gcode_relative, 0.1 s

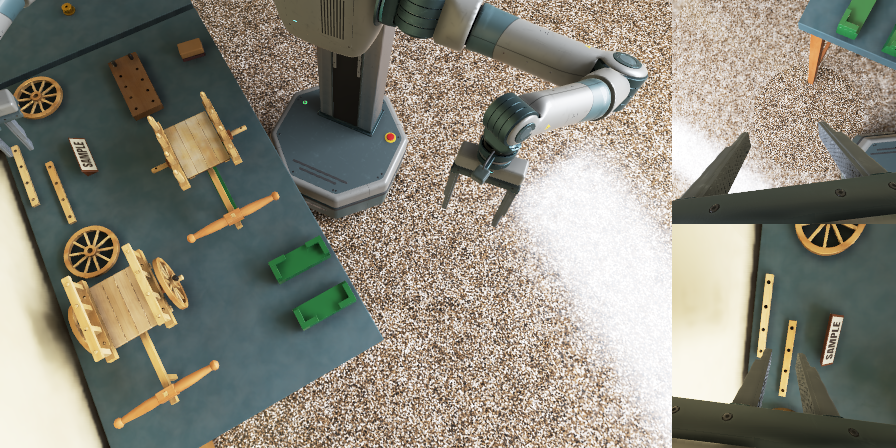R 720 -533 160, 12 -9 -99, -80 58 -15, 36. L 430 519 219, 28 11 -95, 1 -99 -11, 100. Base. Camera 853 395 1136, -28 -14 -95, -43 90 0

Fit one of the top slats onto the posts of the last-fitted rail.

T1 G91 G1 X5.7 Y-12.4 Z-16.9 A-0.3 B-0.7 C-0.1 S35.8
